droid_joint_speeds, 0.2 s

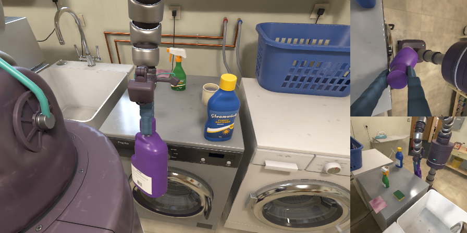R joints -15 17 28 25 -55 18 -78, 386 -44 950, -35 -1 -94, -93 -15 34, 57. Torso joints 385. Camera -53 -215 1397, 76 12 -64, 16 -99 -1

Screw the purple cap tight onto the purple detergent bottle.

[0.00, 0.00, 0.00, 0.00, 0.01, 0.00, 0.00, 0.60, 0.000]
